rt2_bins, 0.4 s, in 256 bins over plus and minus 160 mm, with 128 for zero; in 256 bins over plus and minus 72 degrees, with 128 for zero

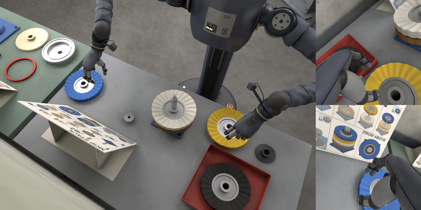R 512 -410 146, 5 14 -99, 94 -35 -1, 54, tips 15 13 125, 24 81 125, 7 81 125, -10 40 66, -21 39 60. L 454 239 108, -7 -20 -98, -93 36 0, 54, tips 15 -13 124, 24 -81 125, 7 -81 125, -10 -40 66, -21 -39 60. Base. Camera 948 176 994, -44 -27 -86, -48 88 -3

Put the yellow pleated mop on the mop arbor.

0 134 58 102 124 130 112 111 128 128 128 128 128 128 128 128 128 128 128 128 128 128 128 96 118 121 129 128 118 112 128 128 128 128 128 128 128 128 128 128 128 128 128 128 128 128 128 128
